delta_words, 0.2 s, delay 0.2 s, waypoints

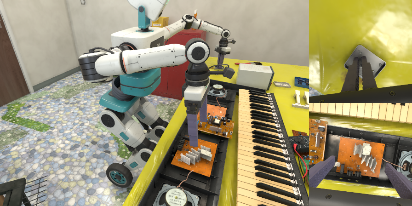R 147 384 494, 13 99 -5, -41 0 -91, 128. L 529 502 1467, 0 100 0, 38 0 -93, 8. Base. Camera 516, 0 50 87, 100 0 0

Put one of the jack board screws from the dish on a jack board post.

R down 1 away 1 tipaway 0 L open 3 B500500500
